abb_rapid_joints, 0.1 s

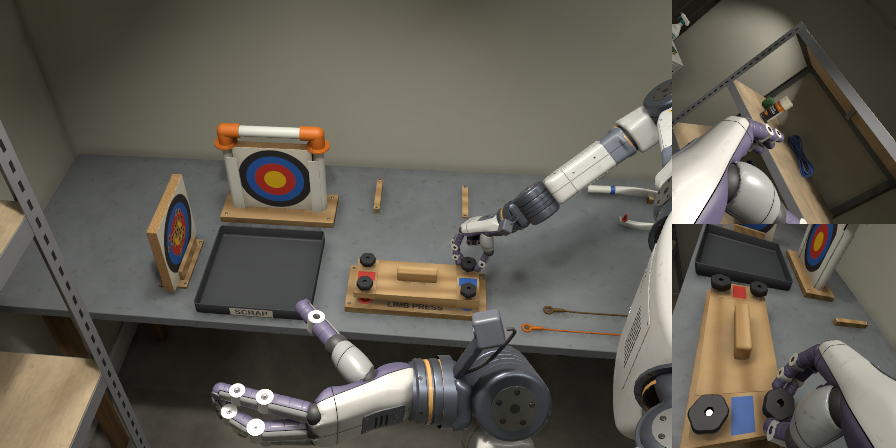R joints 23 85 -63 118 19 -32 94, 434 -371 905, 7 26 -96, 96 -27 0, 29, tips 15 22 124, 24 66 125, 6 67 125, -10 43 56, -22 42 51. L joints 64 58 -3 128 27 -94 126, 498 404 1553, 96 -26 9, -26 -97 0, 96, tips 15 12 123, 21 -106 124, 4 -106 125, -13 -107 122, -28 -104 102. Torso joints 809. Base. Camera 279 735 2091, 28 -66 -70, -93 -36 -4
T_ROB_R: MoveAbsJ [22.7,84.6,-63.3,117.6,18.6,-31.5,94.2], vmax, fine, tool0;
T_ROB_R: g_MoveTo 29.2;
T_ROB_R: Set_thumb [15.1,22.5,124.3];
T_ROB_R: Set_index [24.0,65.9,125.4];
T_ROB_R: Set_middle [6.1,67.4,125.1];
T_ROB_R: Set_ring [-10.5,43.1,55.7];
T_ROB_R: Set_little [-22.0,41.8,51.1];
T_ROB_L: MoveAbsJ [63.8,58.0,-3.3,127.6,26.8,-93.5,125.7], vmax, fine, tool0;
T_ROB_L: g_MoveTo 96.0;
T_ROB_L: Set_thumb [15.0,12.0,123.1];
T_ROB_L: Set_index [21.1,-105.6,124.2];
T_ROB_L: Set_middle [3.9,-106.2,125.3];
T_ROB_L: Set_ring [-12.6,-106.9,121.5];
T_ROB_L: Set_little [-28.1,-104.4,102.2];
Set_torso [809.2];
Set_base [0.0,0.0,0.0];

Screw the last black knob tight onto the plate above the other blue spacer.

T_ROB_R: MoveAbsJ [22.4,84.2,-63.5,116.9,18.3,-30.8,93.9], vmax, fine, tool0;
T_ROB_R: g_MoveTo 14.4;
T_ROB_R: Set_thumb [17.1,40.5,120.3];
T_ROB_R: Set_index [22.4,56.1,122.6];
T_ROB_R: Set_middle [6.0,59.5,122.2];
T_ROB_R: Set_ring [-10.7,43.4,55.5];
T_ROB_R: Set_little [-21.6,41.8,51.1];
